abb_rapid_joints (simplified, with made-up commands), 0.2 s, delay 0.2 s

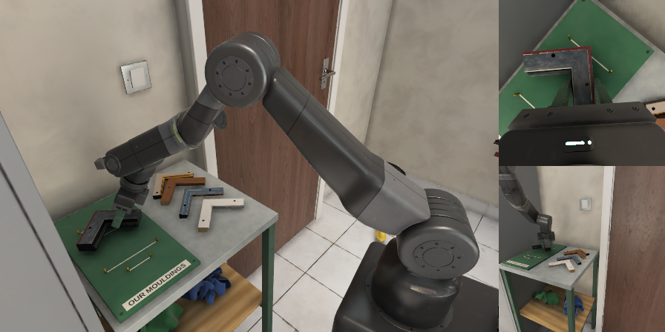R joints -17 59 61 16 34 150, 762 183 53, 39 28 -88, 58 -81 0, 43. Torso joints 491. Base. Camera 89 518 633, 48 -69 -54, -82 -57 -2
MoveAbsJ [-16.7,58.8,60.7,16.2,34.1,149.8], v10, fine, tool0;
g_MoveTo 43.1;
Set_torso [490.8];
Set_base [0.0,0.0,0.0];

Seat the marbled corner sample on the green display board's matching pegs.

MoveAbsJ [-16.6,59.6,60.7,16.8,33.4,149.2], v30, fine, tool0;
g_MoveTo 33.1;
Set_base [-0.1,-0.2,0.0];
